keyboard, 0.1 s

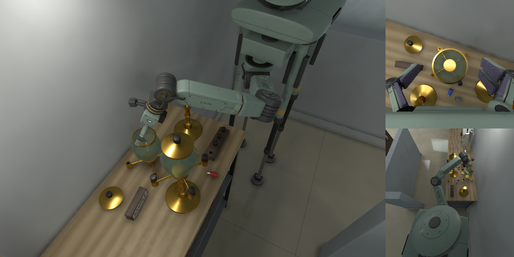R -198 707 597, -43 90 8, 17 0 99, 120. Base. Camera 922, -1 76 65, 100 1 0

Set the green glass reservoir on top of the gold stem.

> a1 f3
